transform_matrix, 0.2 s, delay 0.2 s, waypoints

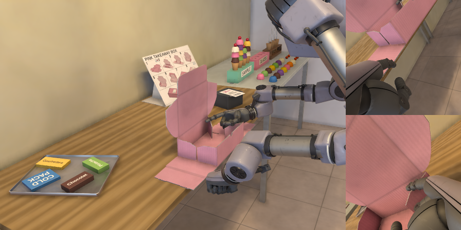R 354 -91 847, 0 98 -22, 100 -2 -7, 33, tips 25 34 111, 28 124 115, 5 40 64, -11 38 58, -27 36 54. L 191 264 775, 3 -2 -100, -82 57 -4, 0, tips 33 -75 91, 30 -140 101, 5 -40 64, -11 -37 59, -27 -36 55. Base. Camera -138 1013 1387, 52 -77 -37, -84 -53 -6
right matrix: 0.076 0.997 0.002 0.354 0.219 -0.019 0.976 -0.091 0.973 -0.073 -0.219 0.847; gripper: 0.033; thumb: 0.025 0.034 0.111; index: 0.028 0.124 0.115; middle: 0.005 0.040 0.064; ring: -0.011 0.038 0.058; little: -0.027 0.036 0.054
left matrix: -0.572 -0.820 0.033 0.191 -0.821 0.571 -0.017 0.264 -0.004 -0.037 -0.999 0.775; gripper: 0.000; thumb: 0.033 -0.075 0.091; index: 0.030 -0.140 0.101; middle: 0.005 -0.040 0.064; ring: -0.011 -0.037 0.059; little: -0.027 -0.036 0.055
base: 0.000 0.000 0.000

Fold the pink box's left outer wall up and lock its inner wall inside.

right matrix: 0.132 0.991 -0.007 0.350 0.215 -0.022 0.976 -0.092 0.968 -0.130 -0.216 0.839; gripper: 0.027; thumb: 0.024 0.039 0.105; index: 0.028 0.121 0.117
left matrix: -0.467 -0.884 0.010 0.185 -0.884 0.467 -0.002 0.245 -0.002 -0.010 -1.000 0.747; index: 0.030 -0.140 0.100; middle: 0.005 -0.039 0.065
